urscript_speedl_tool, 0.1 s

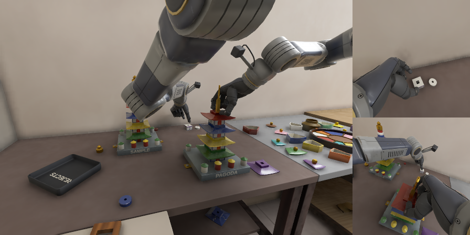R 138 151 541, -40 91 -12, -28 0 96, 19, tips 18 23 107, 18 69 108, 6 45 63, -10 42 56, -22 42 51. L 56 270 872, 37 91 19, 44 1 -90, 29, tips 15 -17 124, 15 -77 125, 6 -43 75, -10 -40 66, -22 -39 59. Camera 334, 0 29 96, 100 -1 0

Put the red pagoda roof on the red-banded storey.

speedl(in_tool([0.000, 0.000, 0.000, 0.00, 0.00, 0.00]), a=5) # right
rq_move(245) # right
set_thumb([-0.005, -0.050, 0.015]) # right
set_index([-0.005, 0.050, 0.015]) # right
set_middle([0.000, 0.000, 0.000]) # right
set_ring([0.000, 0.000, 0.000]) # right
set_little([0.000, 0.000, 0.000]) # right
speedl(in_tool([-0.010, -0.001, 0.088, 0.00, 0.00, 0.00]), a=5) # left
rq_move(178) # left
set_thumb([0.000, 0.000, 0.000]) # left
set_index([0.000, 0.000, 0.000]) # left
set_middle([0.000, 0.000, 0.000]) # left
set_ring([0.000, 0.000, 0.000]) # left
set_little([0.000, 0.000, 0.000]) # left
